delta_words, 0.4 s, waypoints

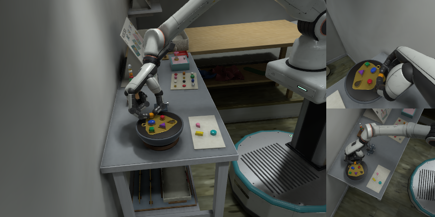R -74 465 674, 28 85 -44, -86 3 -51, 3, tips 25 49 155, 26 83 157, 9 63 94, -14 59 84, -31 58 76. Base. Camera 540, -4 54 84, 100 7 0

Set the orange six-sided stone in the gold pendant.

R down 3 tipaway 0 close 3t501503499i500498499m500500501r500501499l500500499 B500500500
